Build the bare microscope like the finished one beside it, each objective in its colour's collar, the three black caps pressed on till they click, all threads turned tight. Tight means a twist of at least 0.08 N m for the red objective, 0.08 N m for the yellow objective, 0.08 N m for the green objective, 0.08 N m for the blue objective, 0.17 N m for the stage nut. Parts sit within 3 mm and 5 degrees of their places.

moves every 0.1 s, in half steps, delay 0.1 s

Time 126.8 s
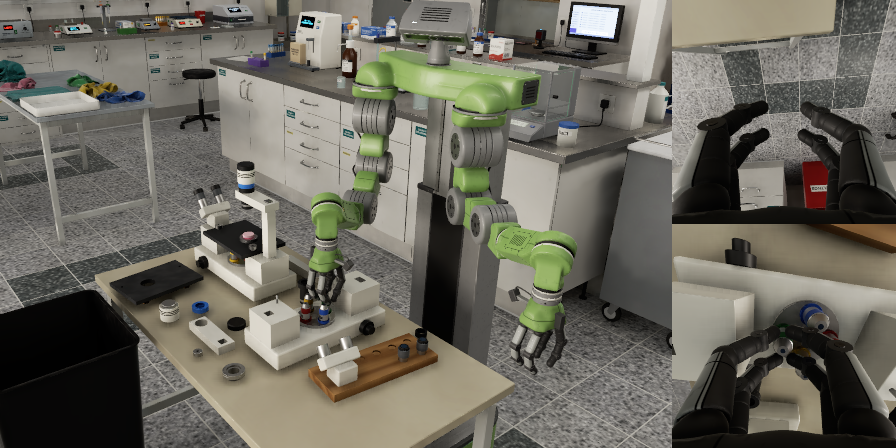C522 R496709634500600500441500419008t518487646i518511646m482512646r482489646e520670703 L608692539500600500585500553035t518525647i518475647m482475647r482525647e597645614

R502500504500376500500t500499500r500498500
R501500502500378500500
R501498502500378500500t500501500
R501498502500376500500i500499500m500499500r500501500
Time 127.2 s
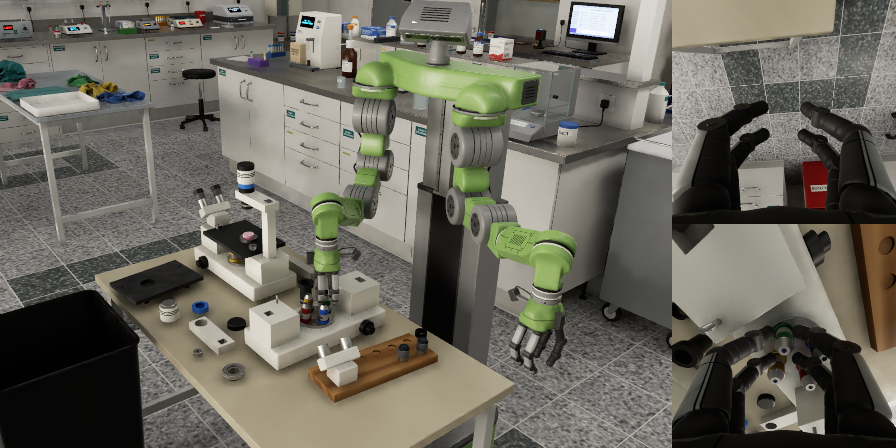C522 R496709634500600500525500403019t518482646i518517647m482517646r482483646e520666705 L607692539500600500585500553035t518525647i518475647m482475647r482525647e597645614

R501500502500376500500m500501501
R501498502500378500500
R499500503500376500500
R499500503500376500500
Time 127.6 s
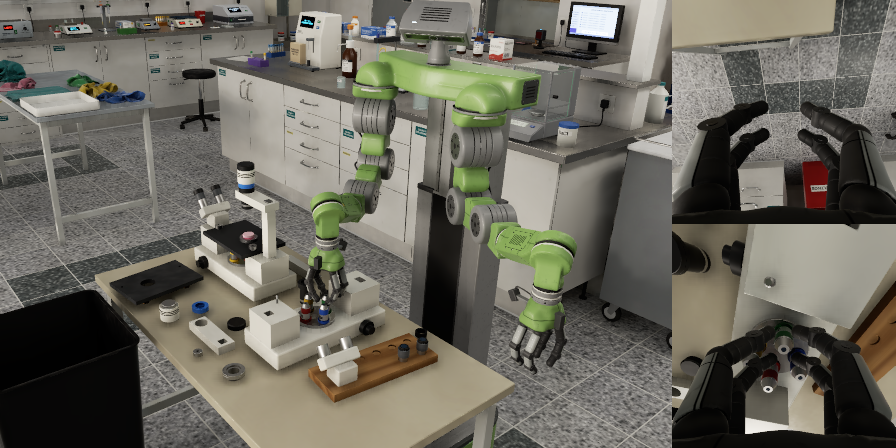C522 R496708634500600500590500457017t518483646i518516647m482517647r482484646e521662705 L608692539500600500585500553035t518525647i518475647m482475647r482525647e597645614

R499500503499378498500
R502498504500378500500
R502498504498376501500
R501498502498376501500t500502500i500497500m500497500r500502500
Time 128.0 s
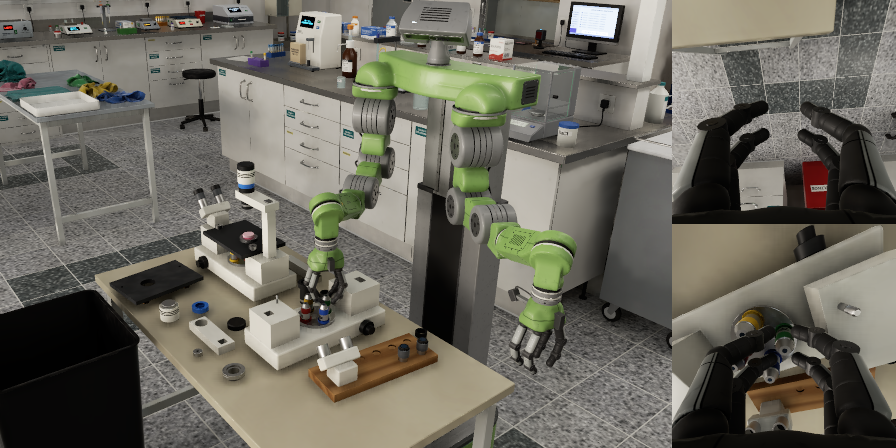C522 R495709634500600500591500541016t518483646i518516647m482517647r482484646e521659706 L607692539500600500585500553035t518525647i518475647m482475647r482525647e597645614

R499500503500378500500t500504500i500495500m500494500r500504500e499492498
R501500502500378500500t500504500i500495500r500504500
R501502502500376500500t500504500i500495500m500494500r500505500e499504498 Le499498498
R501502502500384500500t500504500i500495500m500494500r500505500
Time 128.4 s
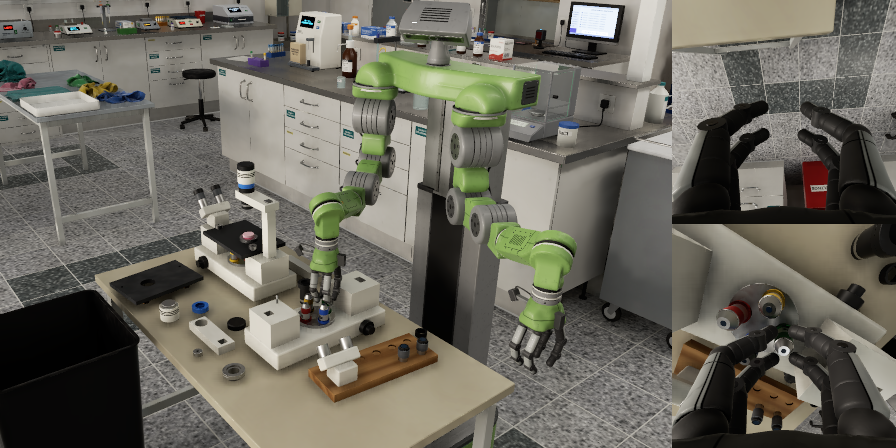C522 R496709634500600500527500596009t518487646i518512647m482512647r482487646e521656707 L607692539500600500585500553035t518525647i518475647m482475647r482525647e597645614

R501502502500424500500t500504500i500495500m500494500r500505500
R499498503498478501500t500504500i500495499m500495499r500505500
R497500503498544501500t500504500i500496500r500505500
R495500504500592500500t500501500i500499500r500501500
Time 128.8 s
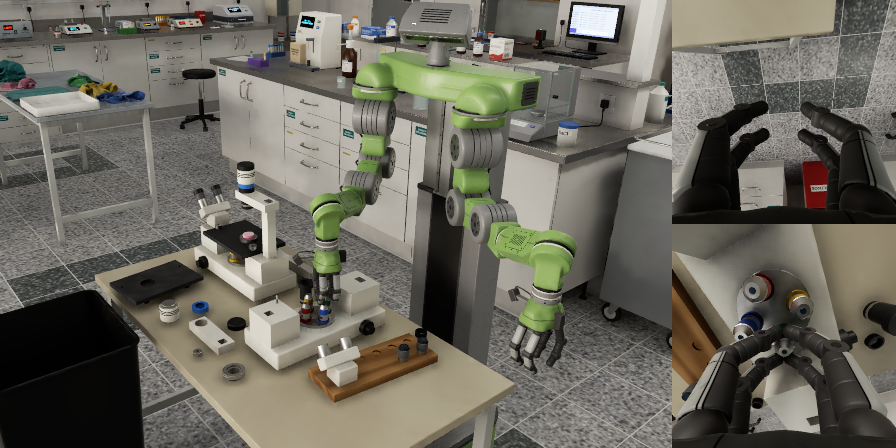C522 R496709634500600500474500597000t518492646i518507647m482507647r482492647e521656707 L607692539500600500585500553035t518525647i518475647m482475647r482525647e597645614

R495500504500618500500t500508496i500487494m500486493r500512494
R494498507500622500500t500518490i500473483m500471483r500526484e497512499
R496498506500624500500t500521488i500469480m500468480r500530481
R497498508500624500500t500514493i500479488m500477487r500521488
